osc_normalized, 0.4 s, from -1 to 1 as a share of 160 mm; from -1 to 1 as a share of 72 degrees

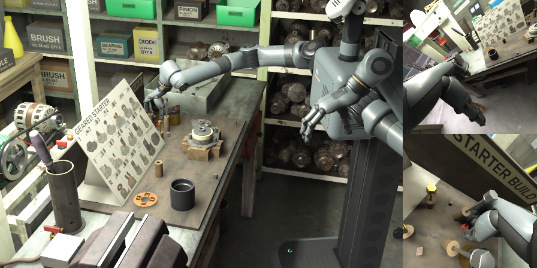R 709 -317 855, -17 10 -98, 85 -49 -20, 20, tips 17 29 123, 25 65 125, 6 65 124, -13 40 67. L 248 422 1176, 0 1 -100, -100 0 0, 96, tips 17 13 122, 29 -106 123, 6 -107 125, -18 -107 121. Base. Camera 676 1584 1848, -7 -87 -49, -100 8 -1

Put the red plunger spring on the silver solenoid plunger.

[0.003, 0.004, -0.100, 0.003, -0.001, 0.003, 0.59, 0.000, 0.000, 0.000, 0.000, 0.000, 0.000, 0.000, 0.000, 0.000, 0.000, 0.000, 0.000, 0.000, 0.000, 0.000, 0.000, 0.000, 0.000, -1.00, 0.000, 0.000, 0.000, 0.000, 0.000, 0.000, 0.000, 0.000, 0.000, 0.000, 0.000, 0.000, 0.000, 0.000, 0.000]
